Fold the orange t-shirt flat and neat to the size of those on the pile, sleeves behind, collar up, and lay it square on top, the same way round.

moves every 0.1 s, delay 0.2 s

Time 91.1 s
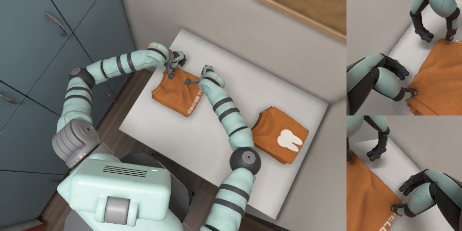C577 R531776352482598496532510594030t513518604i518560605m504561605e554714262 L505775365500599486429490431030t512482605i518439605m504440605e418743338

hold
R500499498 L500500499
R500501498 L500502499
R500503499 L501503499
R500504499 L501503499
R500504498 L500504499
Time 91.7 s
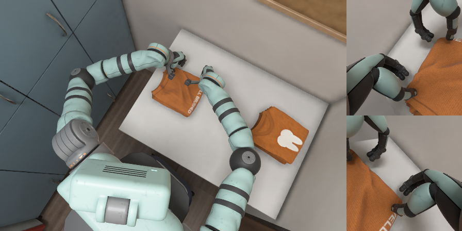C577 R531777352482598496532510594030t513518604i518560605m504561605e554714262 L506777365500599486429490431030t512482605i518439605m504440605e418743338

R500504498 L499504499
R500504498 L500504499
R500504498 L500503499
R500504499 L500503499
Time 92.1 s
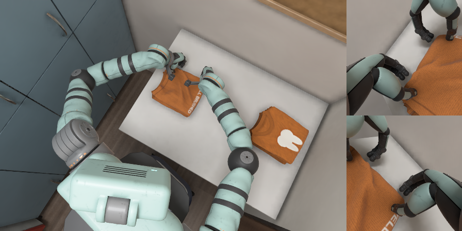C577 R531779352482598496532510594030t513518604i518560605m504561605e553716262 L506779366500599486429490431030t512482605i518439605m504440605e418745337

R500504499 L501504499
R500503498 L501504499
R500503498 L500503499
R500503498 L500502499
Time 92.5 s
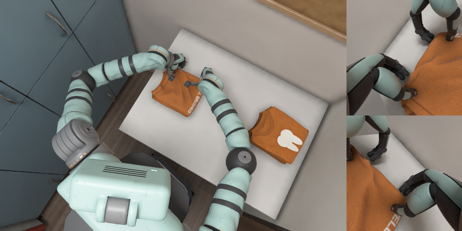C577 R531782352482598496532510594030t513518604i518560605m504561605e552717262 L506782366500599486429490430030t512482605i518439605m504440605e418746336

hold
hold
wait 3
R500499498 L500500499
R500501498 L500502498
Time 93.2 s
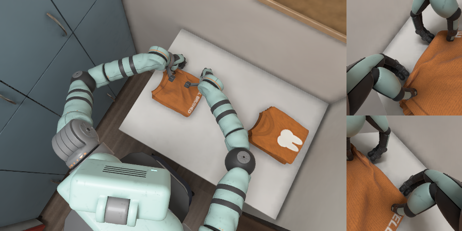C577 R531783352482598496532510594030t513518604i518560605m504561605e551718262 L506783366500599486429490430030t512482605i518439605m504440605e418746336

R499502498 L500503498
R499501498 L500502498
L500501498
R500500499
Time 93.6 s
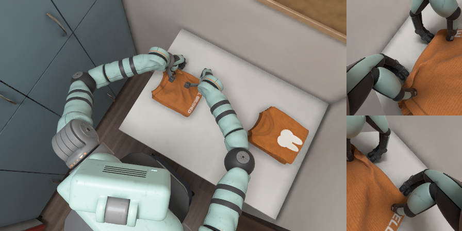C577 R531784352482598496532510594030t513518604i518560605m504561605e551719262 L506784366500599486429490430030t513482605i518439605m504440605e418747335

R500501499 L500501499t500501499
Rt499500500
hold
Rt499500501
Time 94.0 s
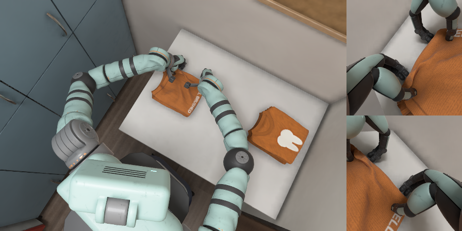C577 R531784352482598496532510594029t513518604i518560605m504561605e551719262 L506784366500599486429490430030t513482604i518439605m504440605e418747335

hold
Lt500501501
Rt498499500
hold
Rt499502500m500499500 Lm500501500
R499501498499500501500t500506500i500496500m500495500 L499501498499500500500t500496500i500504500m500504500
R499501497497500502500 L498501497497500502500
R499501496496499502500t500506500i500496500m500495500 L498500497496500502500t500496500m500505500
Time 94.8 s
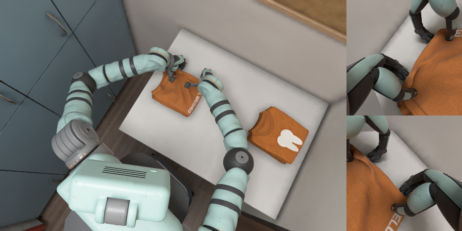C577 R531784352481598495532511594027t513520605i518559605m504559605e550719263 L506785365500599485429489431029t513481604i518440605m504441605e418747335

R500501497497499501500t500506500i500496500m500495500 L499500498497500502500t500497500i500504500m500505500
R500500497497500501500t500506500i500496500m500495500 L499500498497500502500t500497500i500504500
R499500496497500502500t500506499i500496500m500495500 L498500497496501502500i500504500m500505500
R499500496496499503500t500507499i500495500m500494499 L498500497496501502500t500497500i500504500m500505500
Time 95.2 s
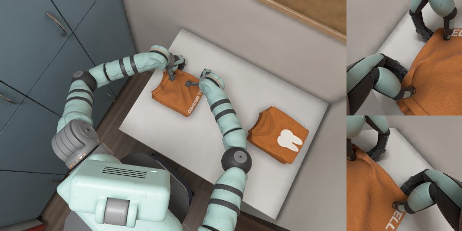C577 R530784351479597489531517593016t513525605i518554605m504553606e549719263 L505785365496598480429483431019t513477604i518445605m504446605e419745337

R499501496495499503500t500507499i500495500m500494499 L498500497496500503500i500504500
R499500497496499502500i500495500m500494500 L498500498495500503500t500497500i500504500m500505500
R499500497496499502500t499501500i500494500m500494500 L499500498495500502500i500505500m500505500
R499500497497500502500i500494499m500494499 L499500498497500502500t500497500i500505500
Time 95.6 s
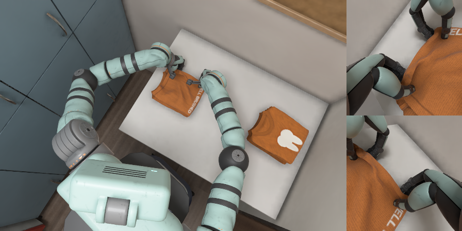C577 R530784350475595483529524592008t514529605i518550606m504549606e546719264 L504785364492596473430476433012t513474604i518449605m504451605e420744338

R500500497498500501500i500493499m500493499 Lt500496500i500506500m500505500
Ri500493499m500493499 Li500506500m500505500
Rt499502499m500493499 L499501498t500499500i500507499m500506500
Ri500494499m500494499 Li500508498m500506499
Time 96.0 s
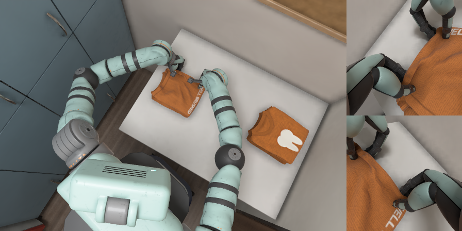C577 R530784350473594479528528592006t513526606i518545606m503544606e544719265 L504785364490595470430473434008t513475605i518453606m504455606e421743338

Rt500509498i499497499m500497498 Lt499496499i500507498
R500500498t501522493i498489495m501494496 L500500499t501481495i499511496m500505497
Rt503534486i497482491m501490493 Lt502469488i498518491m501508494
Rt504538481i498479488m501487492 Lt504462482i497522488m501511493
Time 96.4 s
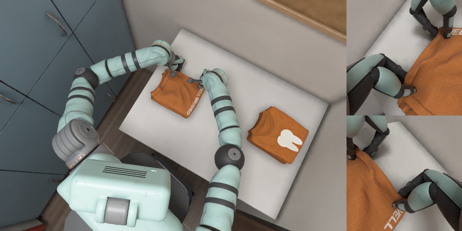C577 R530785350473594479528528592003t513526605i517541605m503541606e544719265 L504785364490595470430472434006t513476605i518458606m504459606e421743338

Lm500511493
R500500498
Rm500488493 Lm500511494
Lt504464482i497522488
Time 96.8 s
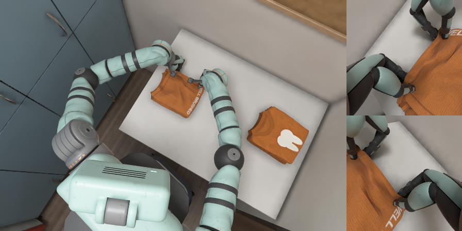C577 R530784350473594479528528592000t514528605i518541605m504541606e543719265 L504785364490595470430472434002t513474605i518459605m504459605e421743338

R500500498
Rt504536481 Lm500512493
Rm501488493 Li497522487
hold
R500496498501500499500 L499497498501501499500t504463481m501512493
R499492497502501498500 L499493497502501498500
R499489496503501498500 L499489496503500498500
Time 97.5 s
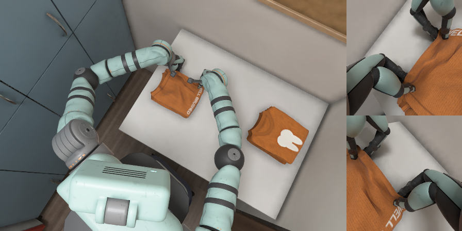C577 R530784350473594480528528592000t514528605i518541605m504540606e545719265 L504784364490595471430473434002t513474605i518459605m504459605e421743338

R499486494504501497500 L498486496504500498500
R498483494504501497500 L497483495504500497500t503469487i498518491m502510495
R498482494504501497500 L498481494504501497500t502477492i498513494m502507497
R498481494504502497500 L498481495505501497500t502480493i499512495m502506497
